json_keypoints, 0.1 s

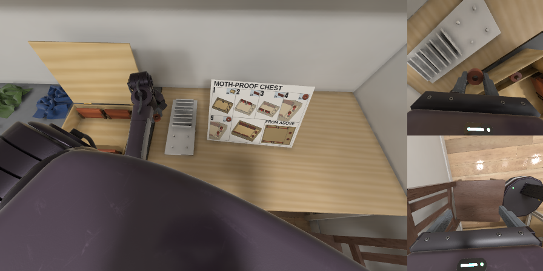R 29 -610 912, 0 0 -100, -42 91 0, 110. L 411 431 931, 0 0 -100, -96 27 0, 36. Base. Head 27 61. Camera 111 29 1569, 43 22 -87, 46 -89 0
{"right": {"points": [29.4, -609.7, 1032.3, 56.9, -668.5, 912.3, 2.1, -550.7, 912.4]}, "left": {"points": [411.0, 431.4, 1051.1, 384.2, 438.6, 931.1, 438.3, 423.3, 931.2]}, "base": [0.0, 0.0, 0.000], "head": [0.479, 1.063]}

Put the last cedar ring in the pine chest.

{"right": {"points": [29.4, -609.6, 1032.4, 57.0, -668.4, 912.4, 2.1, -550.5, 912.5]}, "left": {"points": [401.8, 454.9, 1053.7, 391.9, 455.8, 933.7, 412.0, 453.4, 933.8]}}
